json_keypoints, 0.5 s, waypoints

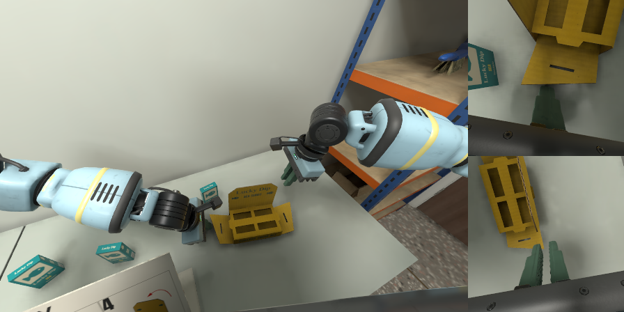R 475 -191 159, 9 17 -98, 99 10 11, 11. L 415 58 24, 22 -28 -93, -97 -9 -21, 0. Base. Camera 175 -7 560, 72 -6 -69, -8 -100 0
{"right": {"points": [464.3, -211.7, 277.1, 459.8, -192.8, 157.6, 490.7, -189.9, 161.0]}, "left": {"points": [387.8, 91.4, 135.7, 405.0, 56.7, 21.7, 424.5, 58.4, 25.9]}, "base": [0.0, 0.0, 0.000]}

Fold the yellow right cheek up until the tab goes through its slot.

{"right": {"points": [450.6, -266.0, 182.2, 444.5, -247.6, 62.6, 478.4, -244.3, 66.2]}, "left": {"points": [387.9, 91.5, 135.4, 405.3, 56.8, 21.4, 424.8, 58.6, 25.6]}, "base": [-0.7, 0.4, 0.000]}
